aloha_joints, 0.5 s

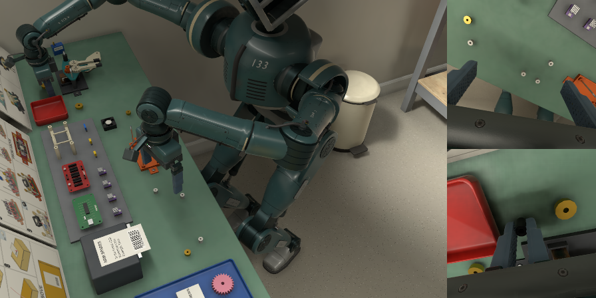R joints -58 127 34 64 -58 77 13, 504 -498 842, -5 2 -100, -28 -96 0, 14. L joints 109 28 -89 79 -75 103 -127, 508 134 991, 0 0 -100, 0 -100 0, 110. Torso joints 258. Base. Camera 899 772 1839, -47 -51 -72, -75 66 2
[1.908, 0.485, -1.555, 1.382, -1.306, 1.793, -2.212, 1.00, -1.010, 2.221, 0.589, 1.112, -1.011, 1.341, 0.231, 0.13, 0.258, 0.000, 0.000, 0.000]

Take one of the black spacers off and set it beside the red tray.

[1.908, 0.485, -1.555, 1.382, -1.306, 1.793, -2.212, 1.00, -1.010, 2.221, 0.587, 1.116, -1.012, 1.337, 0.233, 0.26, 0.258, 0.000, 0.000, 0.000]
